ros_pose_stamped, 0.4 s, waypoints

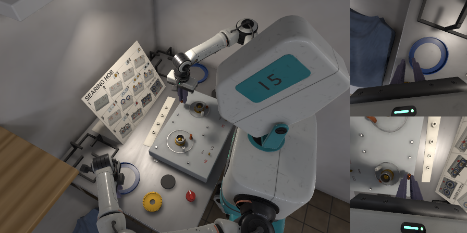R 410 -316 105, -1 -10 -100, 99 -17 1, 11. L 520 180 40, 0 0 -100, 30 -95 0, 23. Base. Camera 184 416 1032, 20 -55 -81, -94 -33 -1
right_pose: {position: {x: 0.4105, y: -0.3162, z: 0.1055}, orientation: {x: 0.764, y: 0.643, z: -0.035, w: 0.034}}
right_gripper: {position: 0.0105}
left_pose: {position: {x: 0.5203, y: 0.1798, z: 0.0401}, orientation: {x: -0.989, y: -0.151, z: 0.000, w: 0.000}}
left_gripper: {position: 0.0225}
base: {forward: 0.0000, left: 0.0000, turn_left: 0.000}

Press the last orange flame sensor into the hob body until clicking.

right_pose: {position: {x: 0.3591, y: -0.3325, z: 0.1269}, orientation: {x: 0.752, y: 0.636, z: 0.131, w: -0.108}}
right_gripper: {position: 0.0000}
